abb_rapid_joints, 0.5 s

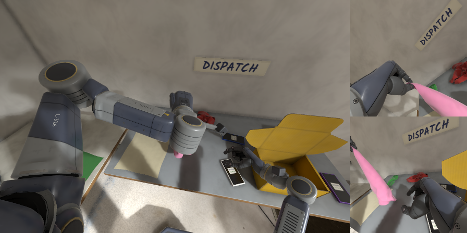R joints 60 3 -31 108 67 -82 -6, 444 -162 171, 9 82 -56, 98 1 17, 17, tips 15 24 124, 15 69 125, 6 43 74, -10 40 66, -21 39 60. L joints 17 109 -93 115 36 -105 94, 506 60 371, 56 26 -79, -82 0 -58, 0, tips 14 -39 125, 16 -53 126, 7 -45 63, -10 -43 56, -22 -42 51. Torso joints 616. Base. Head 10 42. Camera 115 14 684, 73 13 -67, 17 -98 0
T_ROB_R: MoveAbsJ [59.8,2.6,-31.3,107.5,66.7,-81.6,-5.9], vmax, fine, tool0;
T_ROB_R: g_MoveTo 16.8;
T_ROB_R: Set_thumb [14.9,24.3,124.4];
T_ROB_R: Set_index [15.4,69.0,125.0];
T_ROB_R: Set_middle [6.4,43.1,73.7];
T_ROB_R: Set_ring [-9.5,40.2,66.0];
T_ROB_R: Set_little [-21.3,39.2,59.5];
T_ROB_L: MoveAbsJ [16.6,108.5,-93.2,115.3,35.9,-105.2,93.6], vmax, fine, tool0;
T_ROB_L: g_MoveTo 0.0;
T_ROB_L: Set_thumb [13.9,-39.0,125.4];
T_ROB_L: Set_index [16.3,-53.0,126.0];
T_ROB_L: Set_middle [6.5,-45.0,62.6];
T_ROB_L: Set_ring [-10.3,-43.0,55.6];
T_ROB_L: Set_little [-21.9,-41.6,50.8];
Set_torso [616.1];
Set_base [0.0,0.0,0.0];
Set_head [10.0,42.1];

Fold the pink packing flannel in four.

T_ROB_R: MoveAbsJ [59.8,2.7,-31.3,107.6,66.7,-81.6,-5.8], vmax, fine, tool0;
T_ROB_R: g_MoveTo 16.5;
T_ROB_R: Set_thumb [15.0,24.3,124.9];
T_ROB_R: Set_index [15.3,69.2,125.0];
T_ROB_R: Set_middle [6.3,43.2,74.2];
T_ROB_R: Set_ring [-9.5,40.1,65.9];
T_ROB_R: Set_little [-21.2,38.5,59.9];
T_ROB_L: MoveAbsJ [10.7,110.6,-97.8,111.0,38.8,-109.8,93.0], vmax, fine, tool0;
T_ROB_L: Set_thumb [15.6,-53.9,120.7];
T_ROB_L: Set_index [18.6,-38.4,120.5];
T_ROB_L: Set_middle [6.5,-45.0,62.5];
T_ROB_L: Set_ring [-10.6,-42.7,55.7];
T_ROB_L: Set_little [-21.5,-41.6,50.8];
